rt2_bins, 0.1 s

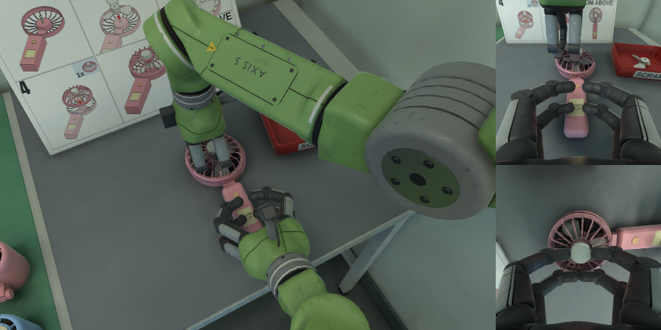R 530 -117 39, 1 -1 -100, -94 33 -2, 24, tips 18 -16 125, 18 23 126, -18 7 125, -18 -7 124. L 407 -105 45, 86 -26 -43, -29 -96 0, 8, tips 18 12 131, 18 -12 131, -18 -13 132, -18 14 132. Base. Camera 187 68 604, 41 -34 -85, -64 -77 -1

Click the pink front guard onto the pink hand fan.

0 128 128 132 128 128 128 238 128 128 128 128 128 128 128 128 128 128 128 128 128 128 128 128 128 128 239 128 128 128 128 128 128 128 128 128 128 127 128 128 128 128
